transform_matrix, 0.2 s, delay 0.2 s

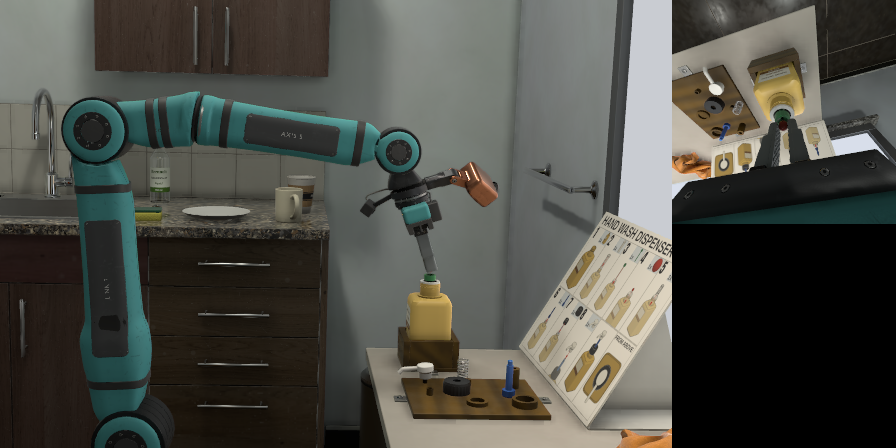R 569 -235 194, 28 -13 -95, 42 91 0, 12. Camera -359 -1790 549, 42 89 -16, 91 -42 3
matrix: -0.861 0.424 0.282 0.569 0.404 0.906 -0.129 -0.235 -0.310 0.003 -0.951 0.194; gripper: 0.012

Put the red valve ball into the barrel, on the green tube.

matrix: -0.861 0.424 0.282 0.569 0.404 0.906 -0.129 -0.235 -0.310 0.003 -0.951 0.189; gripper: 0.010
